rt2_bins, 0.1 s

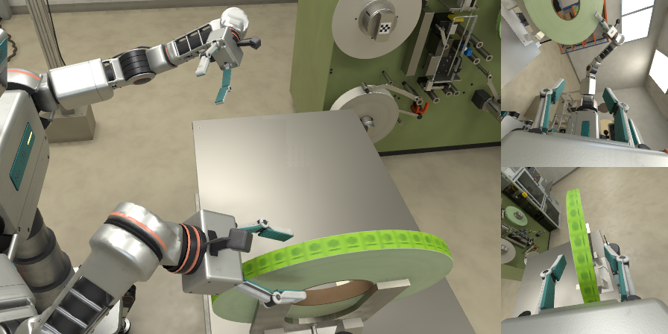R 690 -541 1463, 81 16 -57, 0 -97 -26, 88. L 619 49 1417, -34 -93 -17, -46 1 89, 88. Camera 562 -918 2045, 12 71 -69, 99 -15 2

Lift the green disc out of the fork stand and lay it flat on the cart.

0 128 128 128 128 128 128 171 128 128 128 128 128 128 99
